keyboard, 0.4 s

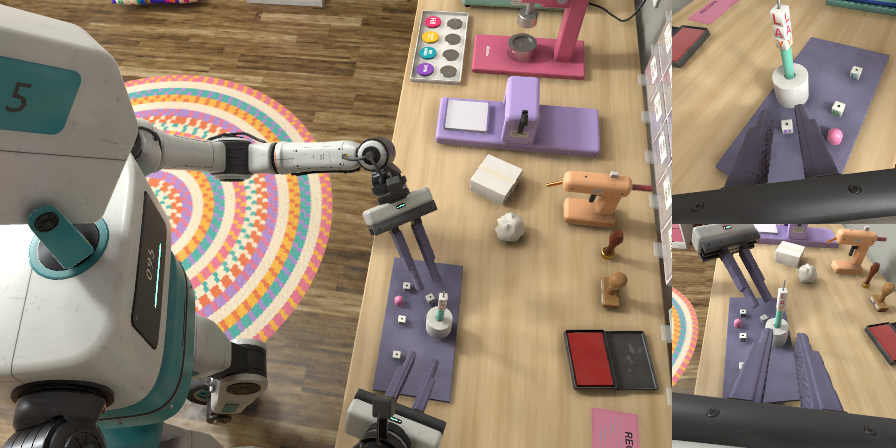R 53 934 335, 34 50 80, 92 0 -39, 25. L 83 1050 544, 33 58 -74, -92 0 -40, 25. Base. Camera 1111, -7 84 54, 100 9 0

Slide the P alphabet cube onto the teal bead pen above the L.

R> f1 L> d2 f6 s3
